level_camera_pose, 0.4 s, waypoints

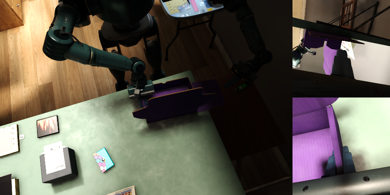R -62 932 347, 11 83 -55, -98 -2 -22, 9. L 323 926 443, -80 20 -56, 57 0 -82, 0. Base. Camera 1259, -5 92 39, 100 6 0
R485733337511583445402498478009 L581732361420520444557500418000 B500500500

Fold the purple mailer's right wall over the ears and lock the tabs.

R484734336510582444403496476007
